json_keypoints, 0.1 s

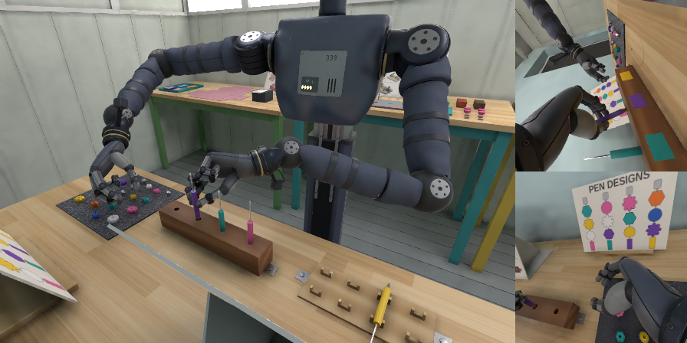R 540 -326 81, 9 74 -67, 97 -21 -10, 32, tips 15 23 124, 24 70 125, 6 70 125, -10 40 66, -21 39 60. L 516 -134 98, 91 -17 -36, 11 97 -20, 6, tips 15 -36 124, 24 -56 126, 7 -57 125, -10 -43 56, -22 -42 51. Base. Camera 885 204 407, -79 -41 -46, -45 89 -3
{"right": {"points": [528.5, -413.8, 161.3, 514.6, -320.1, 83.2, 565.0, -331.1, 78.2], "thumb": [15.1, 23.4, 124.5], "index": [23.9, 70.5, 125.5], "middle": [6.0, 70.2, 125.4], "ring": [-9.7, 39.8, 66.4], "little": [-20.9, 39.0, 59.9]}, "left": {"points": [406.6, -112.8, 142.2, 517.8, -120.9, 95.9, 515.0, -146.2, 101.0], "thumb": [14.5, -35.9, 124.1], "index": [23.9, -56.4, 125.9], "middle": [6.7, -57.4, 125.3], "ring": [-10.0, -43.3, 55.6], "little": [-21.8, -41.6, 50.7]}, "base": [0.0, 0.0, 0.000]}

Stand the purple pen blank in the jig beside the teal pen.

{"right": {"points": [528.5, -413.9, 161.3, 514.7, -320.2, 83.2, 565.0, -331.1, 78.2], "thumb": [15.1, 23.5, 124.5], "index": [23.8, 70.4, 124.7], "middle": [6.0, 70.1, 125.4], "ring": [-9.7, 39.7, 66.3], "little": [-20.6, 39.0, 60.1]}, "left": {"points": [404.4, -114.6, 137.0, 515.3, -125.6, 91.3, 513.1, -145.1, 95.2], "thumb": [15.8, -47.6, 120.3], "index": [22.4, -49.2, 123.0], "middle": [6.1, -51.7, 122.7], "ring": [-10.3, -42.7, 55.7], "little": [-21.3, -41.1, 51.5]}}
